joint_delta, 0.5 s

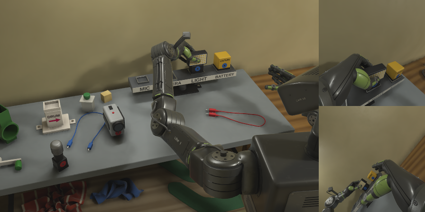R joints 17 16 -15 118 28 -27 89, 540 -75 161, 41 90 17, 90 -43 11, 96, tips 15 -12 123, 21 106 124, 4 106 125, -13 107 122, -28 104 102. L joints 72 21 -26 48 70 -61 17, 733 170 143, 13 -72 -69, -99 -3 -16, 21, tips 22 -29 124, 19 -66 126, 4 -63 125, -12 -59 121, -28 -58 109. Torso joints 262. Base. Camera -579 431 926, 79 -7 -61, -9 -100 0

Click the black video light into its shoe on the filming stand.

R499500500501500500500500 L502500500501499500503510t500506500i499494500m500494501r500494500l500494500 B500500500
